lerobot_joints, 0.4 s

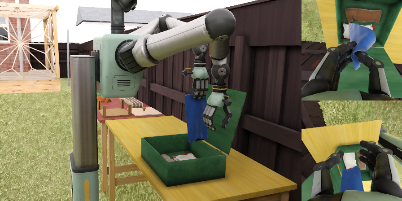R joints 124 54 -129 126 -71 9 -22, 426 -286 315, 0 0 -100, -100 2 0, 40, tips 0 -29 144, 23 29 147, 0 28 146, -23 28 146. L joints 122 1 -106 99 -70 29 98, 450 -64 407, 0 0 -100, 0 100 0, 2, tips 0 16 145, 23 2 146, 0 -4 148, -23 2 146. Torso joints 911. Base. Camera -236 -1306 634, 32 93 -18, 94 -33 1
{"right_j1.pos": 124.0, "right_j2.pos": 54.4, "right_j3.pos": -128.9, "right_j4.pos": 126.5, "right_j5.pos": -70.8, "right_j6.pos": 9.3, "right_j7.pos": -21.7, "right_grip.pos": 32, "right_thumb_x.pos": 0.0, "right_thumb_y.pos": -29.5, "right_thumb_z.pos": 144.4, "right_index_x.pos": 23.0, "right_index_y.pos": 28.6, "right_index_z.pos": 146.8, "right_middle_x.pos": 0.0, "right_middle_y.pos": 28.2, "right_middle_z.pos": 146.4, "right_ring_x.pos": -23.0, "right_ring_y.pos": 27.6, "right_ring_z.pos": 146.2, "left_j1.pos": 121.6, "left_j2.pos": 1.5, "left_j3.pos": -106.4, "left_j4.pos": 98.8, "left_j5.pos": -69.5, "left_j6.pos": 28.8, "left_j7.pos": 98.2, "left_grip.pos": 2, "left_thumb_x.pos": 0.0, "left_thumb_y.pos": 15.9, "left_thumb_z.pos": 144.7, "left_index_x.pos": 23.0, "left_index_y.pos": 2.3, "left_index_z.pos": 145.5, "left_middle_x.pos": 0.0, "left_middle_y.pos": -4.1, "left_middle_z.pos": 148.1, "left_ring_x.pos": -23.0, "left_ring_y.pos": 2.2, "left_ring_z.pos": 145.6, "t1.pos": 911.2, "forward.pos": 0.0, "left.pos": 0.0, "turn_left.pos": 0.0}

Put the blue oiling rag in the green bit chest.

{"right_j1.pos": 124.0, "right_j2.pos": 54.4, "right_j3.pos": -128.9, "right_j4.pos": 126.5, "right_j5.pos": -70.8, "right_j6.pos": 9.3, "right_j7.pos": -21.7, "right_grip.pos": 32, "right_thumb_x.pos": 0.0, "right_thumb_y.pos": -29.7, "right_thumb_z.pos": 144.4, "right_index_x.pos": 23.0, "right_index_y.pos": 28.2, "right_index_z.pos": 146.7, "right_middle_x.pos": 0.0, "right_middle_y.pos": 28.4, "right_middle_z.pos": 146.5, "right_ring_x.pos": -23.0, "right_ring_y.pos": 28.2, "right_ring_z.pos": 146.0, "left_j1.pos": 117.6, "left_j2.pos": -3.5, "left_j3.pos": -108.4, "left_j4.pos": 93.9, "left_j5.pos": -68.1, "left_j6.pos": 26.1, "left_j7.pos": 98.5, "left_grip.pos": 0, "left_thumb_x.pos": 0.0, "left_thumb_y.pos": 8.9, "left_thumb_z.pos": 142.0, "left_index_x.pos": 23.0, "left_index_y.pos": 4.1, "left_index_z.pos": 144.9, "left_middle_x.pos": 0.0, "left_middle_y.pos": 4.8, "left_middle_z.pos": 145.0, "left_ring_x.pos": -23.0, "left_ring_y.pos": 3.9, "left_ring_z.pos": 144.5, "t1.pos": 911.2, "forward.pos": 0.1, "left.pos": 0.0, "turn_left.pos": 0.0}
